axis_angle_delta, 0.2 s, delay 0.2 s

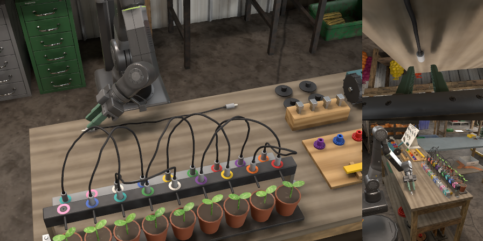R 373 -179 43, -2 -74 -67, 100 -3 0, 30. Base. Camera 1504 -178 1056, -71 18 -68, 26 97 -1

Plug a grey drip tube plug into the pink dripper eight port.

position: -0.1 -0.1 -2.4; rotation: 0.99 -0.17 -0.01 0.2
base: 0.0 0.0 0.0
